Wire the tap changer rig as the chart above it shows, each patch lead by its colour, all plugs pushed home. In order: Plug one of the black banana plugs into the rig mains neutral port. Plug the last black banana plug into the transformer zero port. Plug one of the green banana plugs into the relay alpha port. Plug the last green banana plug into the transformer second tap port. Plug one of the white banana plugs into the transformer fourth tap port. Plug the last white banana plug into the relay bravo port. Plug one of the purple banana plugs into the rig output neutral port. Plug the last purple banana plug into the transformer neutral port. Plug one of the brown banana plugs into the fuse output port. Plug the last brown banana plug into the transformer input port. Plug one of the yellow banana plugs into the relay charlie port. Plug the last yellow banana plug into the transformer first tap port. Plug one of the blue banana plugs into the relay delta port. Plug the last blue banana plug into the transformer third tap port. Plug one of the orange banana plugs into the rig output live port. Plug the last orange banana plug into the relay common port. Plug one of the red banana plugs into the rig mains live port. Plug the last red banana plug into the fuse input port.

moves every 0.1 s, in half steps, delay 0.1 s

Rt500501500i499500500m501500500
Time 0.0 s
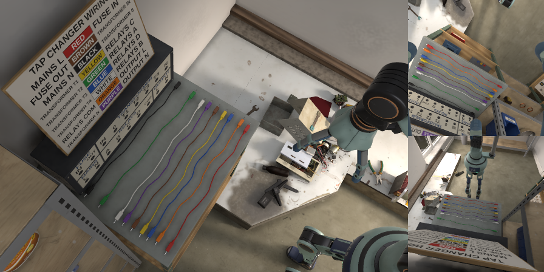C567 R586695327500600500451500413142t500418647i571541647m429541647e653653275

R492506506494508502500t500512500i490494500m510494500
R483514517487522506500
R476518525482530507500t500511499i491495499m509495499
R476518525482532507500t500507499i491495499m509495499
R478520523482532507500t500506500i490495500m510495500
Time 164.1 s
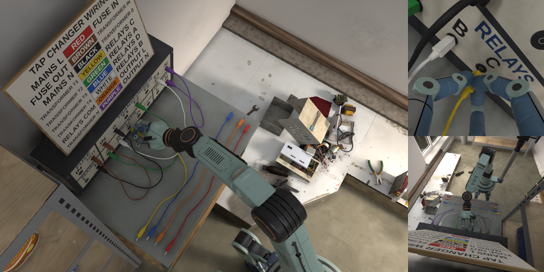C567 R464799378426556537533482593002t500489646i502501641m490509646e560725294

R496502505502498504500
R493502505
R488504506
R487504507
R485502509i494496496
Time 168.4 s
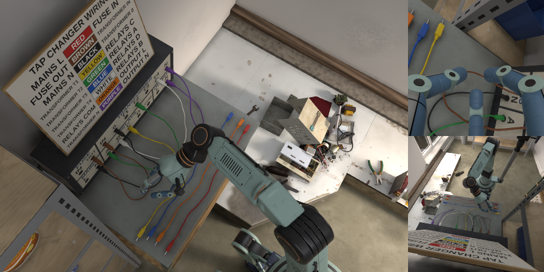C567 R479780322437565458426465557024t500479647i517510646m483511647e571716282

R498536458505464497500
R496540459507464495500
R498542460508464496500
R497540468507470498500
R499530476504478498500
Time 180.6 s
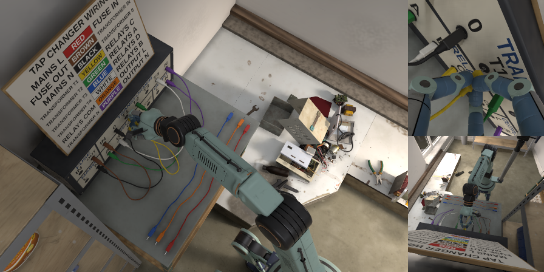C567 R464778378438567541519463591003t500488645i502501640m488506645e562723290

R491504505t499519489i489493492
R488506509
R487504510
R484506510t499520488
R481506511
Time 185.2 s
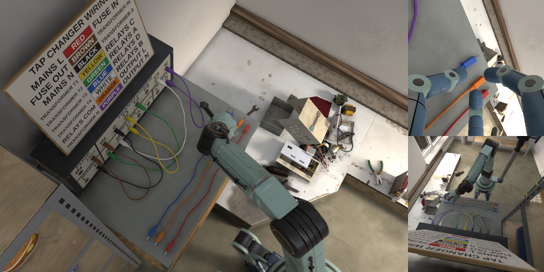C567 R542797392529572563594465497025t500479646i517510647m482510646e569718285

R518540539
R513536528
R508534516
R503530505
R502524501
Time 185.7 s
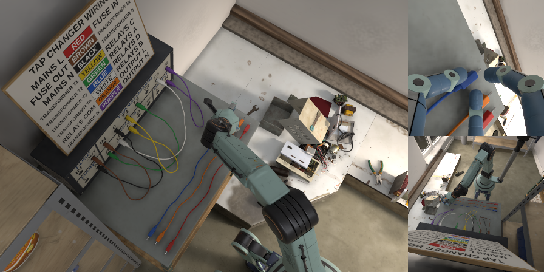C567 R545807400530572563594465496025t500479646i517510647m482510646e566722293

R500516500
R500508500
R500508500500502500500
Rt500498501
Rt500502501i496498500m504497500
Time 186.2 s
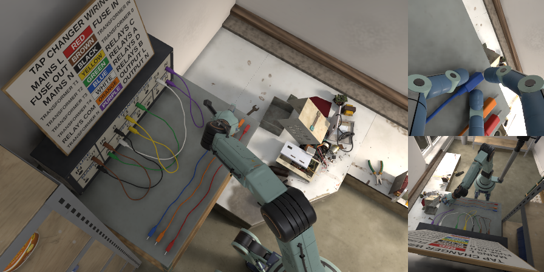C567 R545810400530572563594465495023t500482645i517510647m483511646e565723294

Rt500502501m507495500
Rt500503501i495497500m503497501
Rt500503501i495497500m503497500
Rt500501500i496498498m503498498
Rt500506496i490494493m511493493
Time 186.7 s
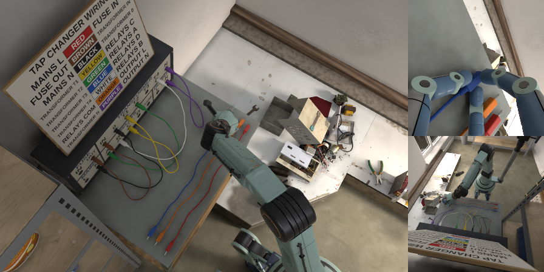C567 R545810400530572563594465495012t500486646i512507647m487508647e565723294

Rt500512493i484491488m518488488
Rt500513492i484491489m518487487
R500500500i489493493m518487488
R500492500t500513493i490494494
R500484500i491495495m518486488
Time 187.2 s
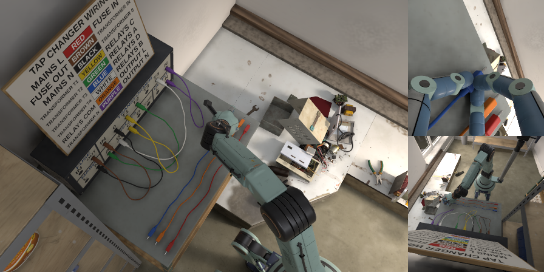C567 R545810400530572563594465495004t500488644i504502641m490508645e565723294

R498472496t500510495i495497498m514487490
R498466493t500508496i499500500m511489492
R498476496m511488492
hold
R500500500
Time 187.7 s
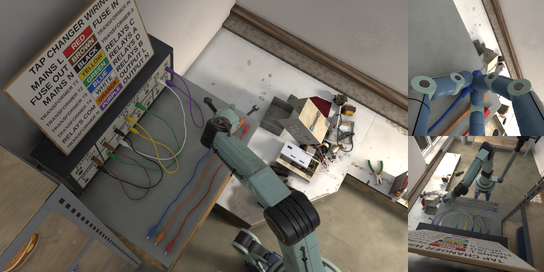C567 R545804399530572563594465495003t500487645i503502641m490508646e566721292

hold
R498496499500498500500m511487491
R491472498499494504500
R485446496500488510500
R477428494499480514500i499500500m510486491
R469422494496476518500
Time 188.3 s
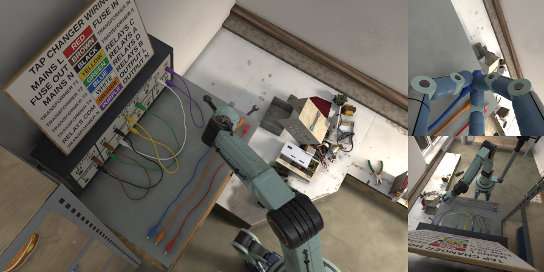C567 R543798399524573564595468500003t500487645i503502641m490507646e569719289

R463432492497472520500t500510495i499501500
R461444492498470522500i498500500m512486490
R456454491498468522500m512485490
R455464493496468522500t499512493i497498498m513484488
R455476493496470522500t499514493i495497497m515483487
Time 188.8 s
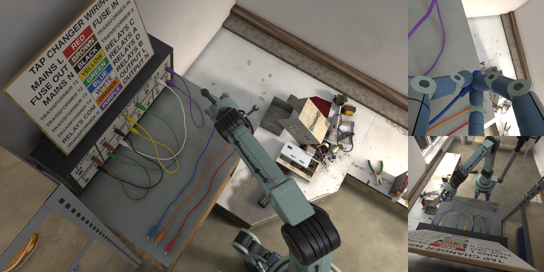C567 R532781396493576565596486526003t500487645i503502642m489507646e575715280

R455480493497470523500t499515492i494497496m516482486
R455486493498468522500t499515492
R455490493498468522500t499515492i495497497
R453494491497470523500
R452496493497468523500
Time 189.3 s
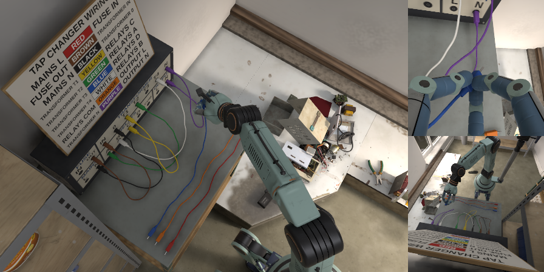C567 R518775394461573556585506553003t500487645i503501641m489506646e576714279

R452496493496468522500t499516491i496498498m516482485
R452496493496468522500
R451496492497468523500
R454498494497470523500
R452500496497468523500t499516491i498498498
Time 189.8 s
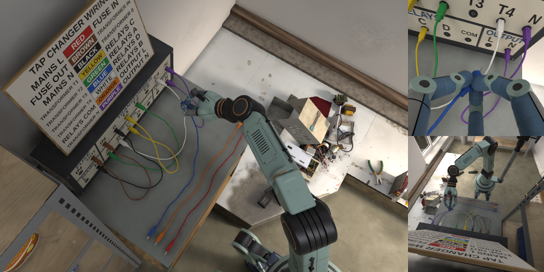C567 R504773392433563538564523574003t500487645i502501641m489506645e574717286

R450504499497468523500
R447518509497468523500
R445532518496470522500t499515491i498499499m516481485
R449552523496476518500
R458566521499480514500
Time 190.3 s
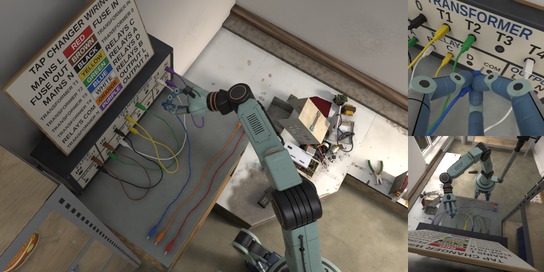C567 R490776393413548514534535587003t500487645i503502641m489506645e570725302

R469570507500488510500
R477570494498494506500t499515492i499499500
R474562482t499510495i505502503m511486491
R469554478t500509496i495497497m513492492
R469540478
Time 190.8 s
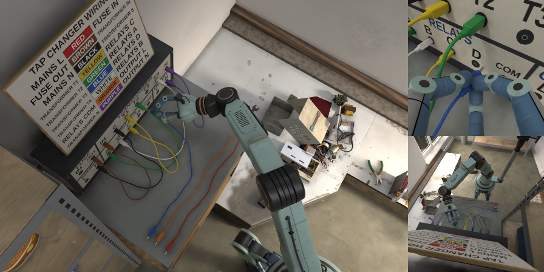C567 R480794393409541505522539590003t500487645i503502642m489506645e564735314

R472526483
R483512489
hold
R500500500
hold
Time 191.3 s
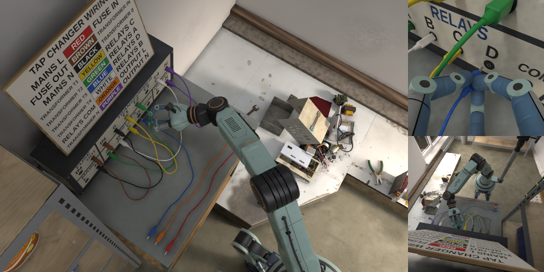C567 R475800389409541505522539590003t500487645i503501642m490508645e562736313

R502500501502502501500
R500502503503506505500
R501504506505510507500
R499504507
R496502505
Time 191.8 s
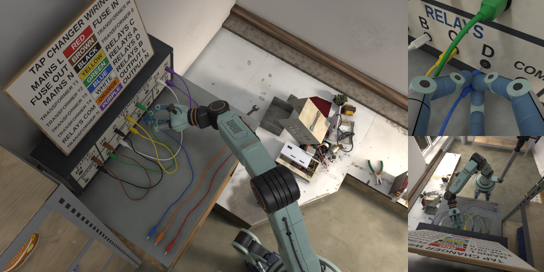C567 R475800390408538510525537589003t500487645i503501642m490508645e562735313

R493500505
R492500504
R492500504
R492500504
R495500503
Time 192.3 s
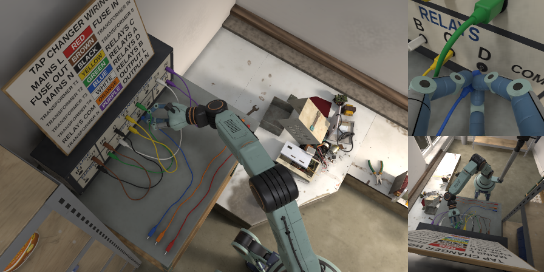C567 R473800391408538510525537590003t500487645i503501642m490508645e561736313

Rt500511495i494497496m514490491
Rt500512494i492496494m516489489
Rt500514493i490495493m518487488
Rt500514493i489494492m519487487
R497502500500504503500
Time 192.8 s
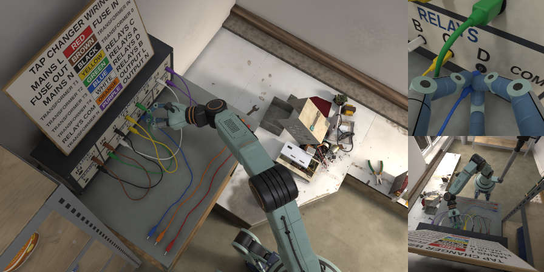C567 R473800392408538510525537590002t500488645i503501641m491508646e561737314

hold
R494502501502504501500
R489502504
R485502506500500500500
R484504508i491495494m518487488
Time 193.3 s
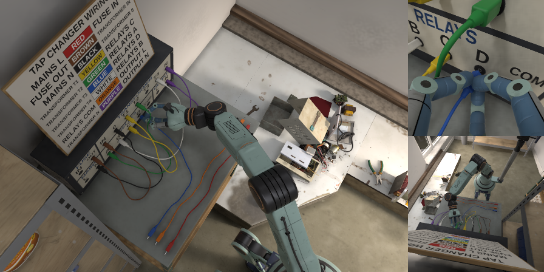C567 R472800392408536513527537589002t500488645i502501641m491508646e561736313

R483504509
R481504508
R482504506
hold
hold
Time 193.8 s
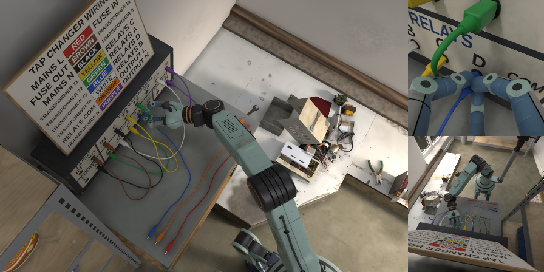C567 R470800393408536513527537589001t500488645i501501640m490508646e560738314

R494502501t500512494i494496496m516488489
R501500498t500505498i502501501m508493495
R505500497t500497501i511506505m497499500
R505500497t500493501i515509506m493501501
R511498496t500493501m492501501
R519496495t500493501i509505503m491502501
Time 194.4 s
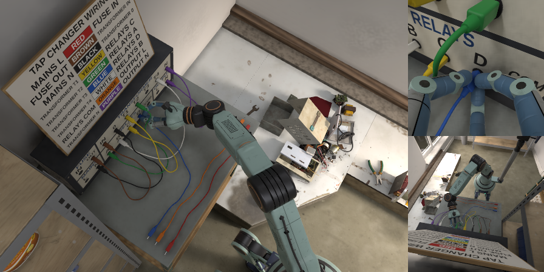C567 R471800393408536513527537589011t500485646i509505644m488509646e560737314

R531492493t500497500m496502500
R538486497t500499500m499501500
R542466508
R539446515
R532426515
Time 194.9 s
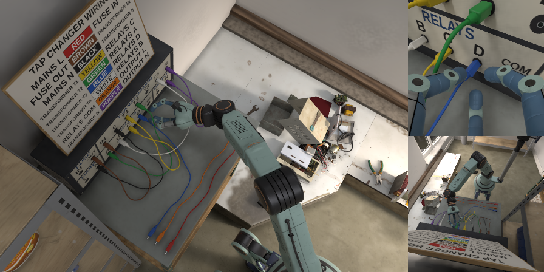C567 R480796392408536513527537589026t500479646i518510647m482511647e564733311

R527412508503496500500
R537414491507488501500
R548426471513478500500
R537448456516472500500
R521474448517468501500
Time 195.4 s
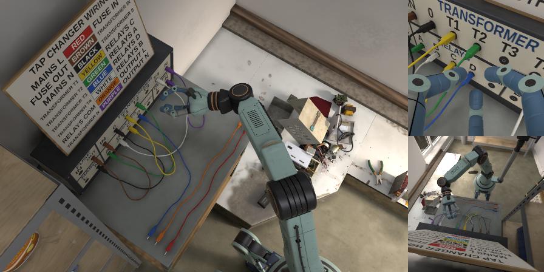C567 R490774391407536507519532593025t500479646i518510647m482510647e570727306

R506494444519466502500
R498504440520466500500
R493508438518466499500
R493508438517466501500
R494508439517468501500
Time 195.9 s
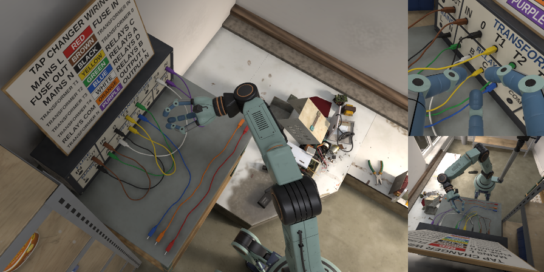C567 R492772375408537485490514598025t500479646i518510647m482510647e571725303

R494508437518466499500
R493508438518466499500
R494508439518468499500
R493508438517468501500
R493506438517466501500
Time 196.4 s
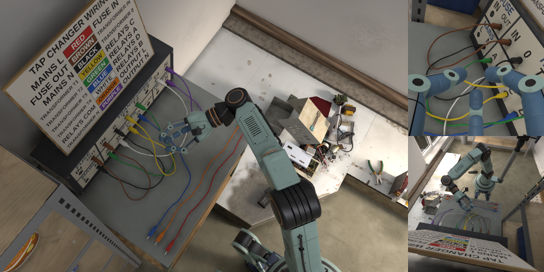C567 R491774357416541465460497592025t500479646i518510647m482510647e570724300

R493508441518466499500
R494508439518468499500
R493508438518468499500
R493512441518466499500
R493516444517468501500
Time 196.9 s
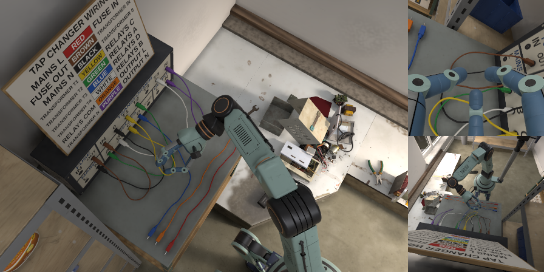C567 R489776340430549448434482573025t500479646i518510647m482510647e568722295

R493518444517468501500
R493520444518468499500
R492524445520466500500
R494528449520468500500
R495532451518468499500
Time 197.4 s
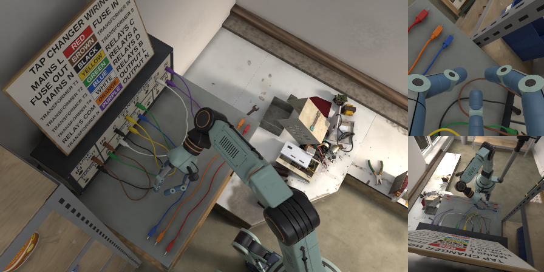C567 R488782324447559439416471545025t500479646i518510647m482510647e566721292

R495534451518468499500
R493538451518468499500
R493536457516470500500
R494532465514476501500
R498520480510486500500
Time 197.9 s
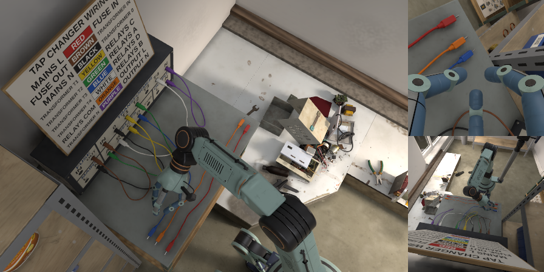C567 R486792310466569436407466513025t500479646i518510647m482510647e563721289

hold
hold
hold
R486520479
R474540459500504500500
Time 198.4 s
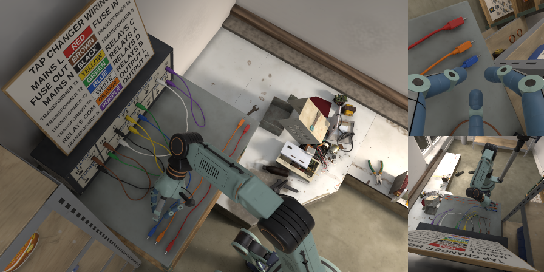C567 R486795307470572438406466505025t500479646i518510647m482510647e563721288

R471548457
R477546464500504500500
R486542479
R493534489
R496522499
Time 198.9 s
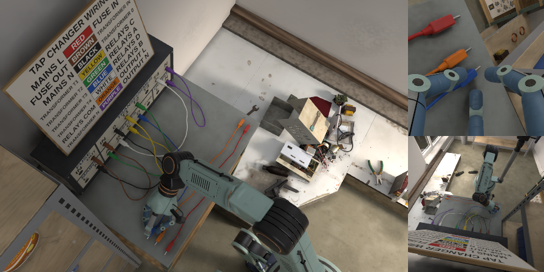C567 R480808298469572438406466508025t500479646i518510647m482510647e560722287

R495512503
R499508502
R501510498
R501510498t500503501i495497500m504497500
hold
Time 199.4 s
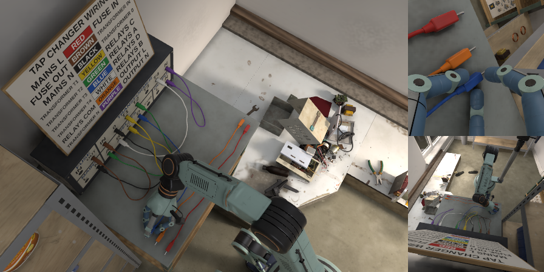C567 R480810298468572438406466508023t500482645i518510647m483511646e559723288

Ri495497500
R498506499t500502501i495497499m503496500
Rt500501500i495497497m503496498
Rt500506497i488493493m511492493
Rt500512493i483490488m518488487
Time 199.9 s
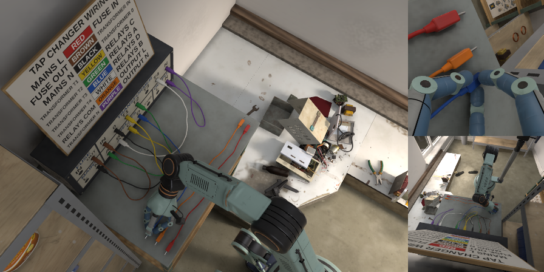C567 R480810298468572438406466508010t500487645i510505645m488509646e559723288

Rt500513493i484491489m518487487
R498502499i486493491
R500494500
R500486500i488494492
R502474504i490494493m517487488
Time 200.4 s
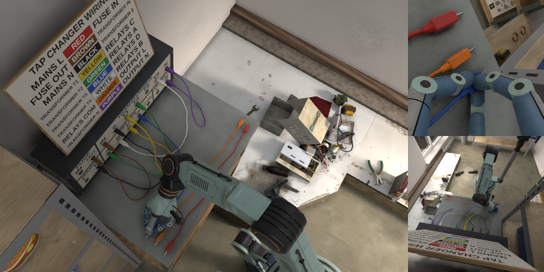C567 R480809298468572438406466508003t500488644i503502642m490509645e559723288

R503466505t500510494i496497497m514487489
R502476504t500507496i500500501m510489493
hold
Rm510488493
hold
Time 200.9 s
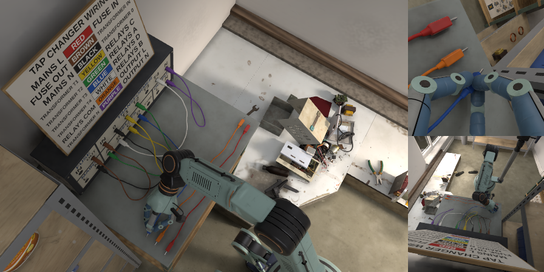C567 R480804299468572438406466508003t500488644i503502642m490509645e561722287

R502496504
R502478517499508502500
R504456531499516502500t500509496i499499499m509487493
R507438546499522502500
R508428555500528503500
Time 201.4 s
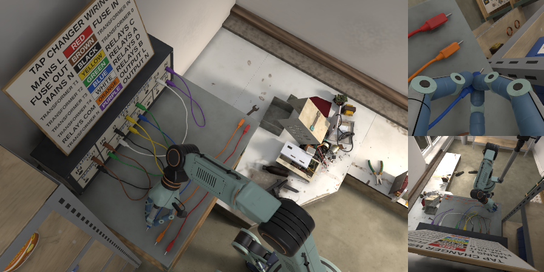C567 R481797304463572441408465516003t500487645i503502642m490508645e563721286

R508430565500532503500
R509436570500536503500t499509495m509487492
R509450576499536502500t499510494m510486491
R508462577500538503500t499512493i497498498m512485490
R508474577499538504500t499513492i495497497m514484488
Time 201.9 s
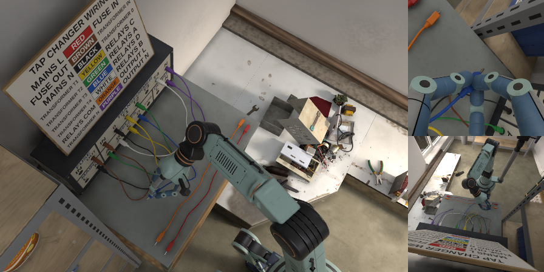C567 R483781323445571456418463544003t500488645i503501642m490508645e569718284

R510484579499538504500t499514492i495496496m514483487
R510492579500536503500t499514492
R508496577500536503500t499514492i496497497
R508498577500538503500
R508498577500538503500t499514492i497498499m514483487
